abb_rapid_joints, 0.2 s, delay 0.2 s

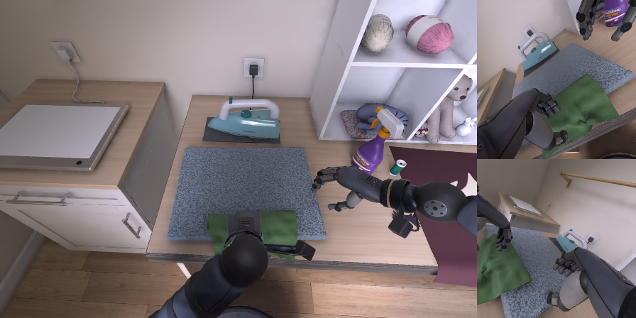R joints 19 82 -47 125 87 -16 -10, 423 -220 864, 13 37 -92, 74 58 34, 43, tips 14 18 124, 21 76 125, 4 76 125, -13 77 122, -27 79 110. L joints 2 0 -56 126 -27 -101 46, 339 -35 806, 0 -5 -100, -100 0 0, 38, tips 15 -20 125, 21 -74 125, 4 -73 125, -13 -74 122, -28 -76 109. Torso joints 661. Base. Head 0 50. Camera 127 0 1368, 64 0 -77, 0 -100 0
T_ROB_R: MoveAbsJ [18.9,81.6,-47.0,124.7,86.9,-15.5,-9.5], vmax, fine, tool0;
T_ROB_R: g_MoveTo 42.9;
T_ROB_R: Set_thumb [14.5,18.0,124.1];
T_ROB_R: Set_index [21.3,76.0,125.2];
T_ROB_R: Set_middle [3.5,75.7,125.2];
T_ROB_R: Set_ring [-12.7,76.8,121.8];
T_ROB_R: Set_little [-27.1,78.5,109.7];
T_ROB_L: MoveAbsJ [2.0,0.3,-56.1,125.6,-27.3,-100.7,46.4], vmax, fine, tool0;
T_ROB_L: g_MoveTo 38.2;
T_ROB_L: Set_thumb [14.9,-20.3,124.6];
T_ROB_L: Set_index [21.1,-73.6,125.3];
T_ROB_L: Set_middle [3.8,-73.3,125.4];
T_ROB_L: Set_ring [-12.5,-73.7,122.0];
T_ROB_L: Set_little [-27.5,-75.6,109.4];
Set_torso [661.2];
Set_base [0.0,0.0,0.0];
Set_head [0.0,50.1];

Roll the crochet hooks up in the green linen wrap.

T_ROB_R: Set_thumb [14.7,18.2,124.1];
T_ROB_R: Set_index [21.3,75.3,125.1];
T_ROB_R: Set_middle [3.5,75.8,125.1];
T_ROB_R: Set_ring [-12.7,77.0,121.8];
T_ROB_R: Set_little [-27.2,77.8,109.7];
T_ROB_L: MoveAbsJ [4.4,-1.1,-53.9,124.9,-26.1,-101.6,44.8], vmax, fine, tool0;
T_ROB_L: g_MoveTo 49.5;
T_ROB_L: Set_thumb [14.8,-13.3,124.6];
T_ROB_L: Set_index [21.1,-79.6,125.3];
T_ROB_L: Set_middle [3.8,-79.4,125.0];
T_ROB_L: Set_ring [-12.6,-80.8,122.0];
T_ROB_L: Set_little [-27.5,-82.8,109.4];
Set_head [0.0,50.0];
